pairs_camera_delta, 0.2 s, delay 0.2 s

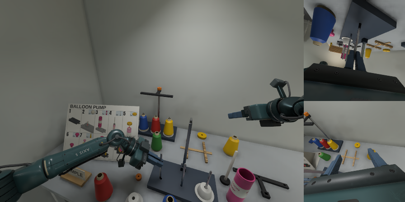R 358 57 462, -7 23 97, 100 -3 8, 80. L 32 254 482, 83 53 17, 8 -41 91, 7. Base. Head -5 24. Camera 558, 0 -91 -41

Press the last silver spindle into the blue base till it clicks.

R: position x=+0 y=+0 z=+0 | L: position x=+7 y=+6 z=+3 rotation rx=+0.0 ry=-0.1 rz=+0.0 grip=-7 | base forward=+0 left=+0 turn_left=+0.0
